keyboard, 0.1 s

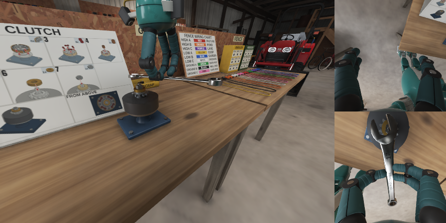R -9 60 260, 7 99 9, 42 -11 90, 11, tips 0 -16 130, 12 13 132, -12 13 131. L -489 -216 -111, 0 100 1, 70 0 72, 126, tips 0 75 145, 12 -74 147, -12 -74 147. Base. Head -46 30. Camera 210, 0 50 87, 100 0 0

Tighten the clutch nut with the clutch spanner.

R> a3 r2 w10 q7 x11
